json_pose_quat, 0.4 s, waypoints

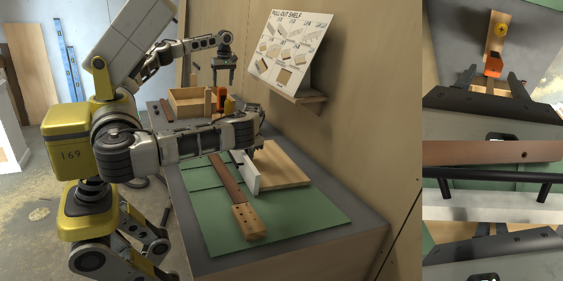R 513 40 866, 0 0 -100, -17 99 0, 13. L 544 415 1069, 0 0 -100, -100 5 0, 69. Base. Camera 73 -743 1431, 30 83 -48, 94 -33 2
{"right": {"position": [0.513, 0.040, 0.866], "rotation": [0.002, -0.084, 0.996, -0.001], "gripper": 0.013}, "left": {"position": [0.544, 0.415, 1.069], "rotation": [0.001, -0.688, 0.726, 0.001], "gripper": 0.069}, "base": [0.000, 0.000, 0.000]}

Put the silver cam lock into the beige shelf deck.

{"right": {"position": [0.513, 0.040, 0.864], "rotation": [0.001, -0.085, 0.996, -0.002], "gripper": 0.028}}
